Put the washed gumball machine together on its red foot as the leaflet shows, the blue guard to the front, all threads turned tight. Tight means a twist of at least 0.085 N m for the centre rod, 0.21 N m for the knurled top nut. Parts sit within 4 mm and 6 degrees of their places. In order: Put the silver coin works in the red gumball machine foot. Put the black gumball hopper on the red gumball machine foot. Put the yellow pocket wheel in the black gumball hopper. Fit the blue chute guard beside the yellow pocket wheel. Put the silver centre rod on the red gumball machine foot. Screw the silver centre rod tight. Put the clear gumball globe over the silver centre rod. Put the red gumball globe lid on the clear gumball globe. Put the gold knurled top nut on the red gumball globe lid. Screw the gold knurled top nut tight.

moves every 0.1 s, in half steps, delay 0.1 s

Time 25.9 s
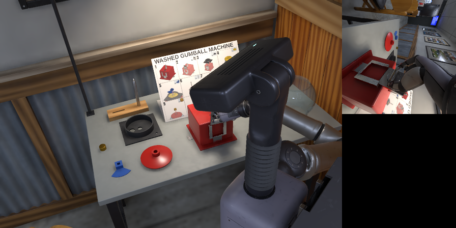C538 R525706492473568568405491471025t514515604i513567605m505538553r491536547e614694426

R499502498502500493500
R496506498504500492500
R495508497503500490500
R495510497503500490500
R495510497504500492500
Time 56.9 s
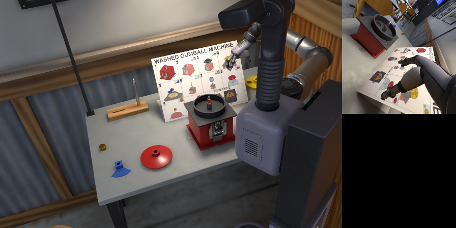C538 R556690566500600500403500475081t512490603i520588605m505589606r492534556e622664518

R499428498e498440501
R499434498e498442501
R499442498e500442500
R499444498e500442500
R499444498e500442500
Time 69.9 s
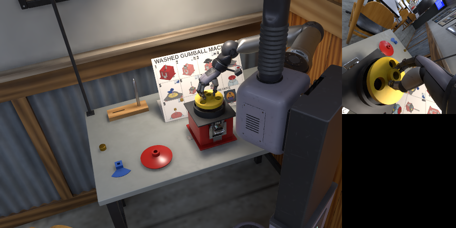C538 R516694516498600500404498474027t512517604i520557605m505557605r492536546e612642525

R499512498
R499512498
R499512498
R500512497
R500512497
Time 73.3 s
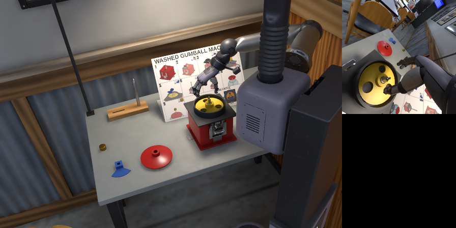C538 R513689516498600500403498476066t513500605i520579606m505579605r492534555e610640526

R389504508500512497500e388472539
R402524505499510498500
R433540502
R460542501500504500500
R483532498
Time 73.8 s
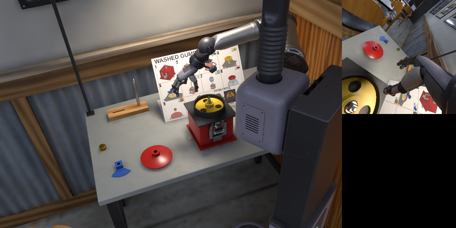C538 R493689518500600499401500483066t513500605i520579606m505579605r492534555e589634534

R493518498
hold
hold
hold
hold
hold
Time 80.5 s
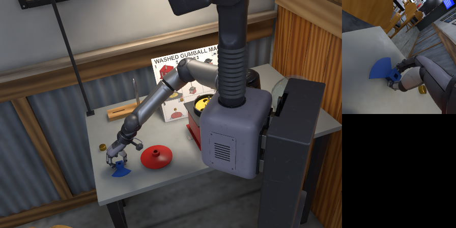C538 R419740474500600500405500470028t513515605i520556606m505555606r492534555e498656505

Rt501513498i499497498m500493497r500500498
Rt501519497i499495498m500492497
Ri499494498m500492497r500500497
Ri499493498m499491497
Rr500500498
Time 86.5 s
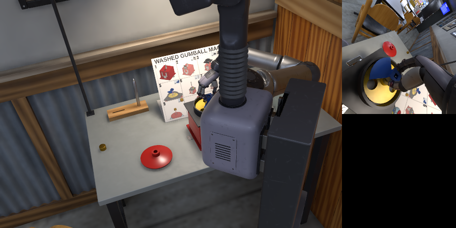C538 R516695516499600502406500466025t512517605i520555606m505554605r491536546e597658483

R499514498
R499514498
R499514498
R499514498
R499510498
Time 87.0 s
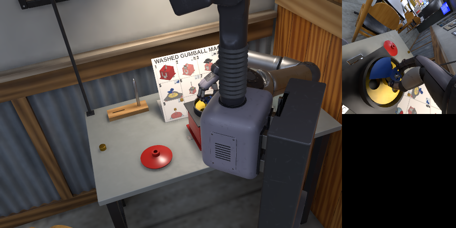C538 R516699516499600502406500466025t512517605i520555606m505554605r491536546e597658483

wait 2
R499502498500500500500t501512498i499495499m500492497
R499500498t500504499i500498499m500497499
Rt500499500i500501500m500501500
R499498498t500498500i500502500m500502500
Rt500497500i500504500m500504500
R499494498t500496500i500505500m500504500
R499482498t500490500i500514500m500514500r500499504
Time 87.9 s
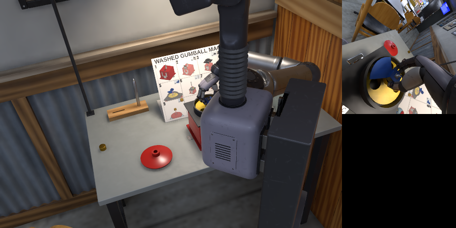C538 R516699516499600502406500466030t512514605i520557606m506557606r491536546e597658482

R499466498t500489500i500515500m500516500r500499505
R499444498500504500500t500493500r500500506e498504501
R492426503500510500500t501498500r501499505
R465426520500520500500r501499504
R432436540500528500500
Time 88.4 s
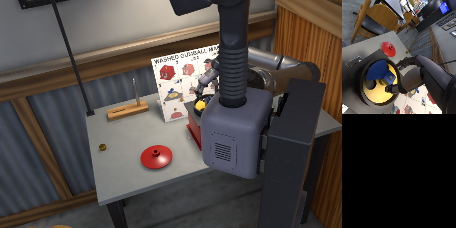C538 R516692516499600502405500468056t512504605i520573606m506573606r491535552e597658483

R402458559500536500500
R386474572500542500500r500500501
R380488574498546501500
R382494573498548501500
R386498569500550500500
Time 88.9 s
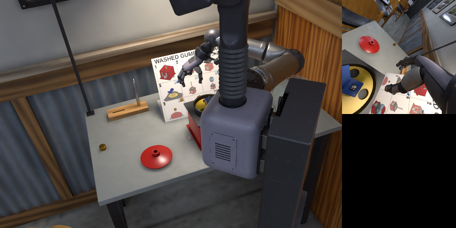C538 R498682528500600502400500493056t513505605i520573605m506574606r492534555e586652499

R391500568500550500500
R392502567501550502500
R394504565501550502500
R394504565501550502500
R392506567501550502500
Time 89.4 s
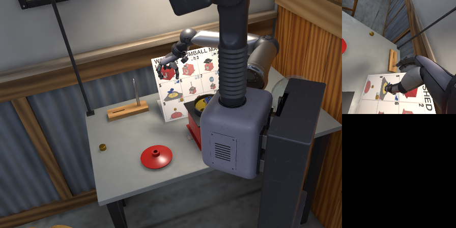C538 R475682542500600500404500528056t513505605i520573605m506574606r492534555e567644512

R389508569501550502500
R386510572500550500500
R384512573500548500500
R387516573501544502500
R398522567503536500500
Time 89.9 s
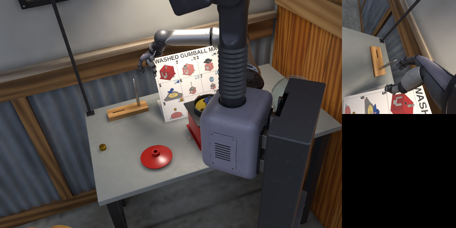C538 R451684557500600499420501560056t513505605i520573605m506574606r492534555e541637518

R410526558503530500500
R434532542503522500500
R454534529503516500500
R477526516
R491512507
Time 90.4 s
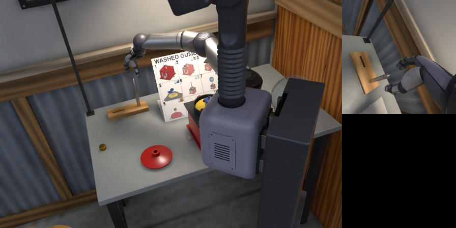C538 R433690568500600499434500575056t513505605i520573605m506574606r492534555e514637515

hold
R502498499
hold
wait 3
R505496496
hold
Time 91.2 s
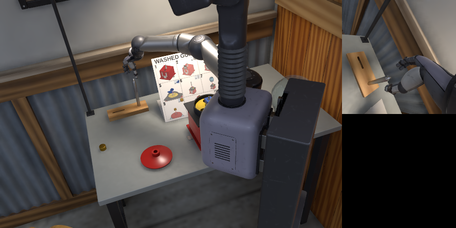C538 R432692570500600500436500576056t513505605i520573605m506574606r492534555e512639514

hold
hold
hold
R502510499t500503500i500496500m500496500e497512502
R502524499t500504500m500495500e498520501
R502536499i500495500m500495500
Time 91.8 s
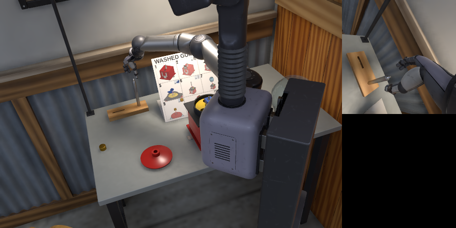C538 R432692570500600500436500576055t513505605i520573605m506573606r492534555e512639514

R500538500t500504500i500495500m500495500
R499534498i500495500m500494500
R500530497t499504500i500495500
R500524497t499504500i500495500m500494500
R503520498t500504500i500494500m500494500
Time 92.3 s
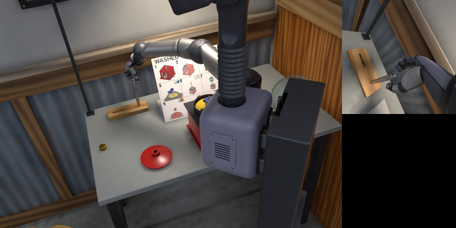C538 R432699570500600500436500576042t513510605i520565605m506565606r492534555e511643513

Rt500504500i500494500m500494500
R500504497t500504500i500494500m500494500
R500500497t500505500i500494500m500494500
Rt500505500i500494500m500494500
Rt500506500i500494500m500494500
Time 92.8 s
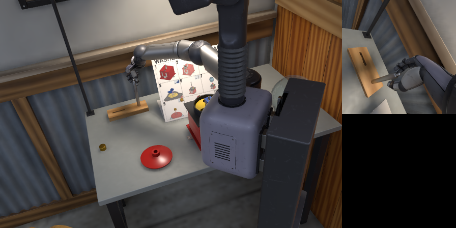C538 R432702570500600500436500576028t513516605i520557606m506556606r492534555e511644513

Rt500506500i500494500m500494500
Rt500506500i500494500m500494500
Rt500506500i499494500m500494500
Rt500506500i499494500m500494500
Rt500501499i500493499m500499499
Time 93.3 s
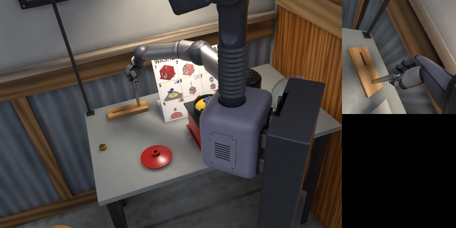C538 R432703570500600500436500576012t513524605i520548606m506548606r492534555e511644513

Rt500508497i499497498m499496497
Rt501515495i499495497m499494496r500500497
Ri498497498
Ri499495498
Rr500500498
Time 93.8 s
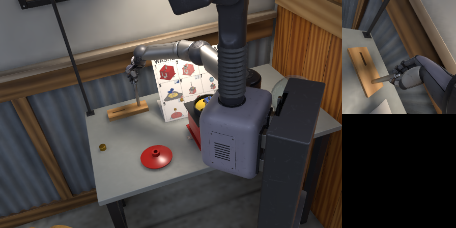C538 R432703570500600500436500576009t513525604i520546605m505547605r492534553e511644513

Rr500500498
Rr500500498
hold
Rr500500498
hold
R500492497t501511497r500500498
R500486497i498495498m500495498r500501498
R500480497t501510497
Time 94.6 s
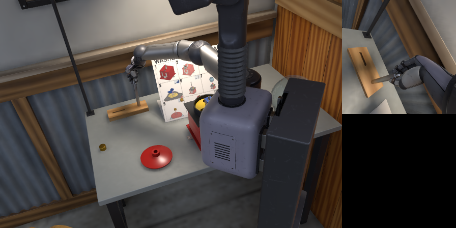C538 R432702570500600500436500576009t513525604i521546605m505547605r492534549e511644513

R502478496i499496498
R503476498t500509498r500501499
R503476498t500510498
R502472496500496500500t500511497i499495498
R502466493498492501500t501512497
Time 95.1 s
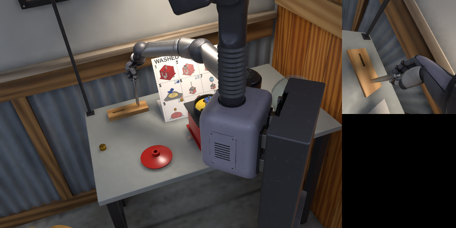C538 R433698570500600500436500576009t513525605i521546605m506547606r492536547e511642514

R507458489500486500500m499494497
R510454484500478500500
R515448480500472500500
R517444476500466500500
R517440474500462500500
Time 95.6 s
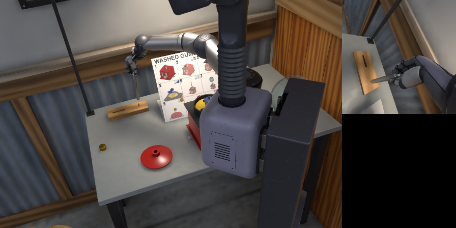C538 R434690568500600500426500567009t513525605i521546605m505547606r492536547e516639515

R517440474500458500500
R517440474500456500500e531492507
R517440474498454501500e527498505
R517442474498454501500
R516442475500454500500
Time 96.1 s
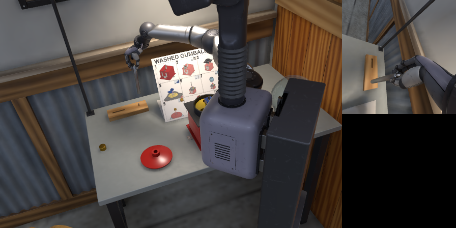C538 R438678563500600500409500541009t513525605i521546605m505547606r492536547e523636517

R517444476500456500500
R517442474500454500500
R519442472500456500500
R519438472500456500500
R519440472500460500500
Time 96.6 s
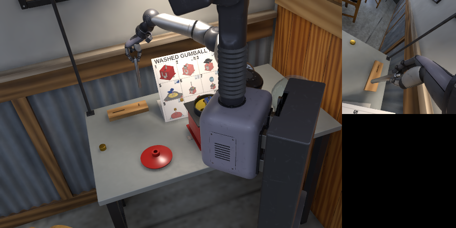C538 R441666558499600500400499509009t513525605i521546605m505547606r492536547e525634517

R517442474500464500500
R516446475500470500500
R516450478500476500500
R512460483500482500500
R509476488t500512496i498494498
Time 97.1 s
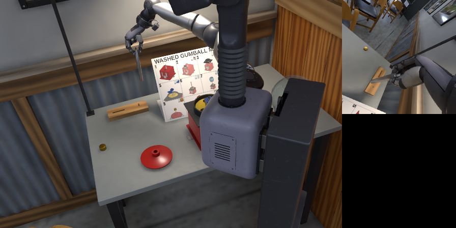C538 R445655553499600500401499486009t513525605i521546605m505547606r492536547e525630516

hold
hold
hold
B499500499
B492503492
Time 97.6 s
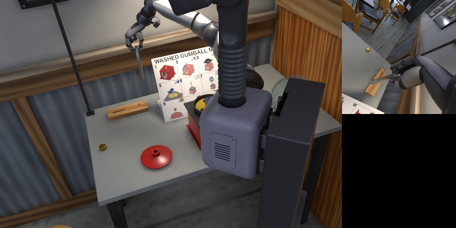C538 R445653553499600500402499483009t513526604i520546605m505547606r492536547e525629516

B480509480
B465516465
B454522454
B447525447
B445526445
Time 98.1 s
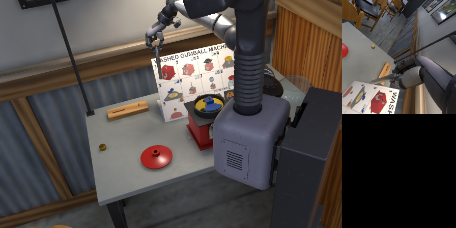C538 R472653548499600500400499493009t513526604i520546605m505547606r492536547e543629506

B448525448
B457521455
B469515467
B483508482
hold
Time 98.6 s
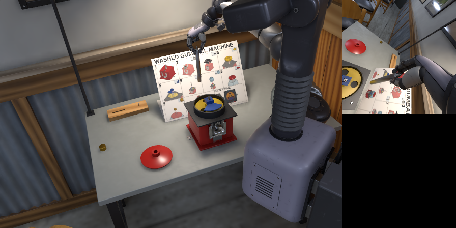C538 R509652535499600500400499509009t513526604i520546605m505547606r492536547e574629481

hold
hold
hold
hold
hold
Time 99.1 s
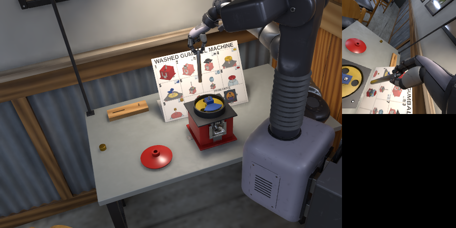C538 R509653536499600500400499509009t513526604i520546605m505547606r492536547e576629480

hold
Rt499511497
hold
hold
R505496486500492500500
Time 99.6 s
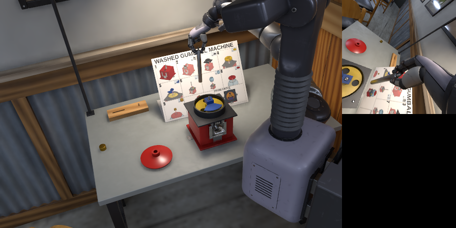C538 R509653536499600500400499509009t512525604i520546605m505547606r492536547e576629480

R507494477500482500500
R511492469500470500500
R510492464500464500500
R512494463500458500500
R510494464500454500500
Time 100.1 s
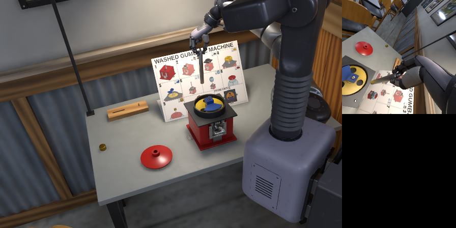C538 R510653531499600500400499493009t512525604i520546605m505547606r492536547e577629480

R511496466500452500500
R510496467500452500500
R511496466500452500500t501512496
R511496466500452500500
R510498467502452499500
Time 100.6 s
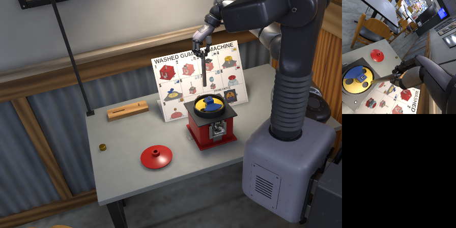C538 R513652525499600500409499459009t512525604i520546605m505547606r492536547e575629480

R510500467500452500500
R510504467500452500500
R510508467500454500500
R509512470502458499500
R509516473500464500500
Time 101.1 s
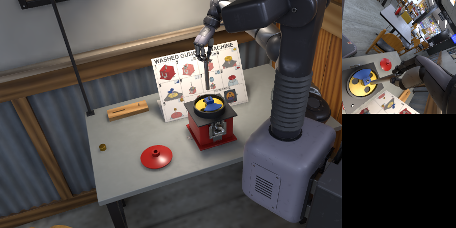C538 R515653518499600500428499430009t512525604i520546605m505547606r492536547e572629480

R507518479500470500500e495516504
R505520486500478500500
R502514493500486500500
R501506494
hold
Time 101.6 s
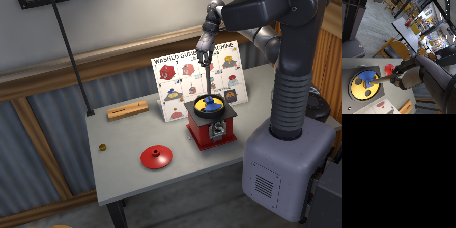C538 R516657516499600500442500418009t512525604i520546605m505547606r492536547e571632481

hold
hold
hold
R499502498t502512497
R496506498
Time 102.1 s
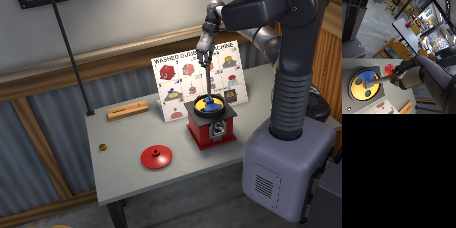C538 R516657515499600500443499418009t512525604i520546605m505547606r492536547e571632481

R496508498
hold
hold
hold
hold
hold
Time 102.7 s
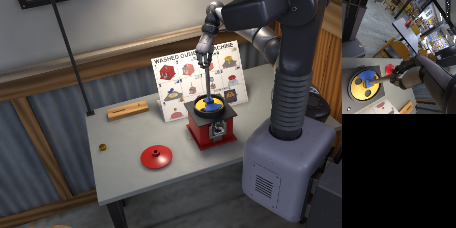C538 R516659516499600500442499418009t512525604i520546605m505547606r492536547e571632481

R499496496
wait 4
R500498497
R500500500
R500502500
R500504500
R500506497
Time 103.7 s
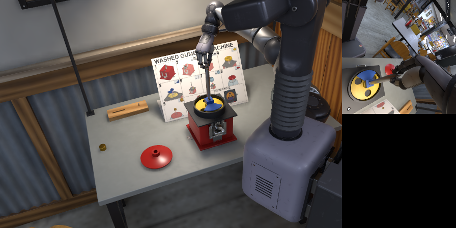C538 R515659516499600500442499418009t512525604i520546605m505547606r492536547e571632481

R499508496
R499508496
R500508497
R500508497
R500508497
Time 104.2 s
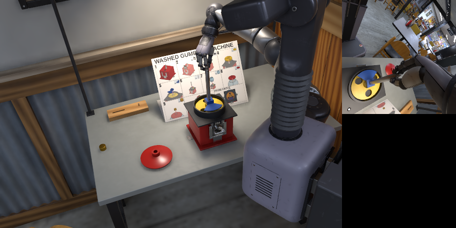C538 R515661516499600500443499418009t512525604i520546605m505547606r492536547e571633481

hold
R498496497
hold
hold
hold
hold
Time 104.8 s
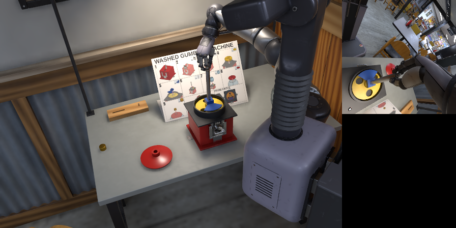C538 R516661516500600500442499418008t513525605i520546605m505546605r492536547e572633481

hold
R498498497500512500500t500514496i498493498
R498498497500524500500t500516495i498493497m500494497
R498498497500544500500i498492497
R498498497500560500500
R496498498500580500500
R496498498500594500500
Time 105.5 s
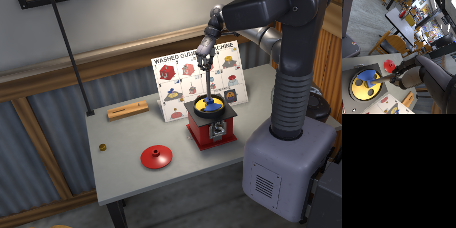C538 R516662516500600500427500432008t512525605i520546605m505546605r492536547e578634480

R498498497500606500500
R498498497500612500500
R498498497500616500500
R498498497498616501500e557512478
R498498497500618503500
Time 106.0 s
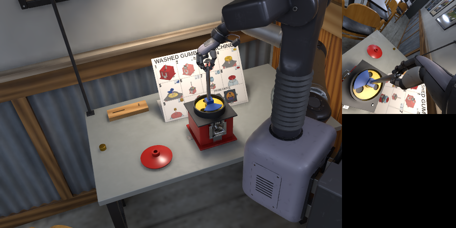C538 R516662516501600500400501500008t511525604i520545605m505547605r492536547e596635476

R499498498500618503500
R499498498500618500500t505516495i498494498
R499498498500618500500
R498498497500618500500
R498498497500618500500e445484520
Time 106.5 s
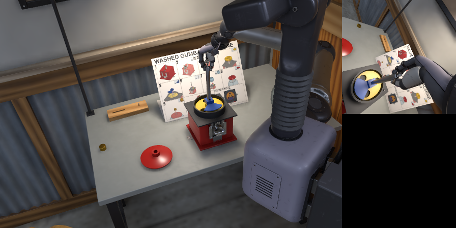C538 R516662516500600500434500575008t510526604i519545605m505548606r492536547e600635474

R499498496500618500500
R499498496499618498500
R499498496499618498500t506515496i499493497
R498500494499618498500
R498500494500618497500e402452505
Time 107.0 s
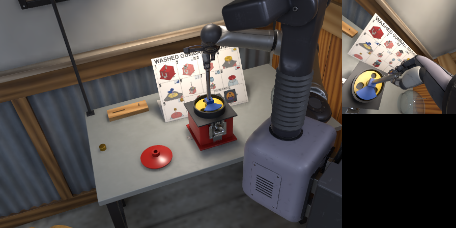C538 R516662517499600500512501599008t510527604i519546606m505548606r492536547e587631478

R498500494499618496500e402440495
R498500494498620497500t505513495i498491496e402432485
R498500494499620498500m500489495e403440480
R498500494499620498500e402446472
R498498494499614498500e401454468
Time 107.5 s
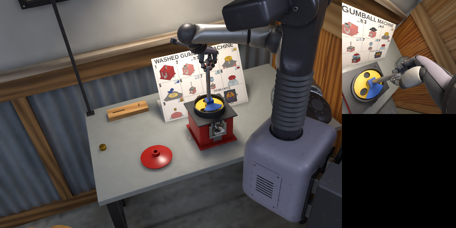C538 R516662516499600500583501556008t512527604i520547605m505549606r492536547e568619477

R495496494499598498500t503513496m499491496e414466468
R493496495500576500500e432480475
R493496495500546500500e458490482
hold
hold
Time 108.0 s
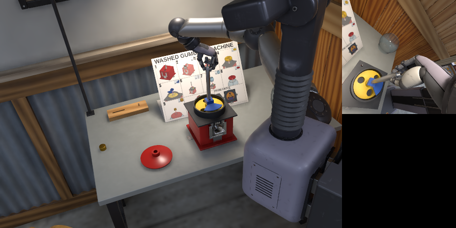C538 R517662516500600500600500494008t513527604i520547605m506548606r492536547e552613472

hold
hold
R498498497500500500500
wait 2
R498498497
R499498498500500500500
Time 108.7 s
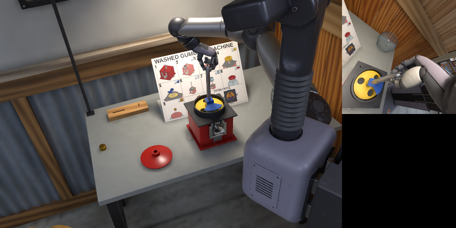C538 R517662516500600501600500491008t513526604i520546605m506548606r492536547e551612472

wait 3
R496498495498496501500t502510498i498494498m499493498
R493496495496492501500t501503499i499498499m500498499
R493496495496486501500t500499500i500501500m500501500e495484491
R493494495497478500500t500498500i500502500m501503500e496474485
R493494495500460500500t500496500i500503500m500503500e507460479
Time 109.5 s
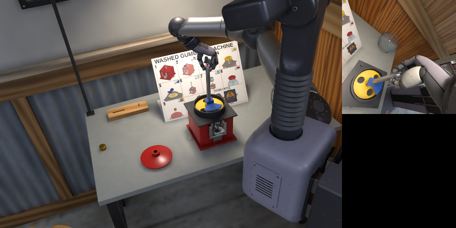C538 R516662516500600499600500496011t513525604i520549606m505550606r492536547e551612471

R495496494500440500500t500495500i500504499m500505499e520452477
R499496496500412500500t500497500i500506499m500506499r500499504
R500496497500386500500t500499500i499506499m500506499r500498505
R500498497501368502500t500501500m500503499r500498507e602460491
R502498496501360502500i499501500m499500500e622482501
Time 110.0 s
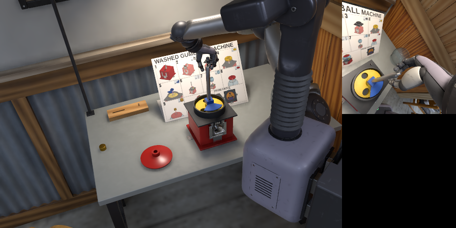C538 R516661516500600499587500550023t513521604i520557605m506557605r492534551e557602467

R501498494500358503500m500498500r500500503e636510508
R498498494500358500500i500498500r500500502
R498498494500360500500e635552511
R498498494500360500500
R499500496501360502500
